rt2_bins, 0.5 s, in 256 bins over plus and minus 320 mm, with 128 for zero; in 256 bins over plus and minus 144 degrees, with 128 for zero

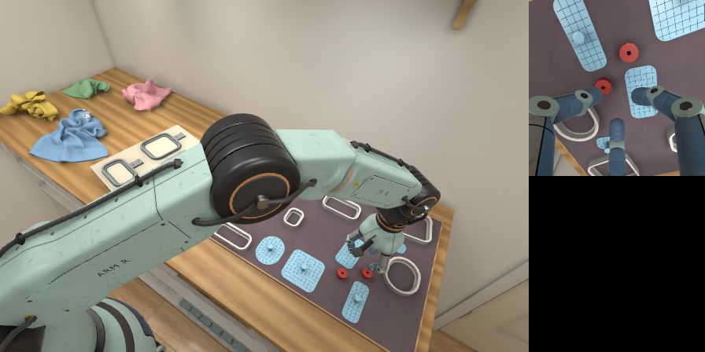R 508 -403 923, -1 1 -100, 77 64 0, 36, tips 0 -26 146, 22 13 146, -22 13 146. Base. Camera 78 -337 1551, 60 34 -72, 53 -85 4

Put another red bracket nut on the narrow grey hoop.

0 126 119 113 128 128 134 190 128 128 128 128 128 128 128 128 128 128 128 128
